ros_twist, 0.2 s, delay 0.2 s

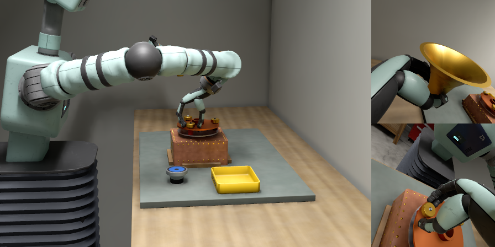R 494 -165 979, 0 -1 -100, -90 44 0, 33, tips 13 16 104, 20 62 105, 5 62 105. L 498 303 1078, 0 -95 -31, -100 0 0, 28, tips 13 -18 104, 20 -59 105, 5 -59 105. Base. Camera 349 -1661 1363, 8 97 -25, 100 -9 -1

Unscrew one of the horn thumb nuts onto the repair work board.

right_twist: {linear: {x: -0.005, y: 0.000, z: -0.002}, angular: {x: 0.00, y: -0.02, z: -2.07}}
right_gripper: {position: 0.033}
right_thumb: {thumb_x: 0.000, thumb_y: 0.000, thumb_z: 0.000}
right_index: {index_x: 0.000, index_y: 0.000, index_z: 0.000}
right_middle: {middle_x: 0.000, middle_y: 0.000, middle_z: 0.000}
left_twist: {linear: {x: -0.001, y: -0.002, z: 0.001}, angular: {x: 0.00, y: 0.00, z: 0.00}}
left_gripper: {position: 0.014}
left_thumb: {thumb_x: 0.000, thumb_y: 0.000, thumb_z: 0.000}
left_index: {index_x: 0.000, index_y: 0.000, index_z: 0.000}
left_middle: {middle_x: 0.000, middle_y: 0.000, middle_z: 0.000}
cmd_vel: {linear: {x: 0.000, y: 0.000}, angular: {z: 0.00}}
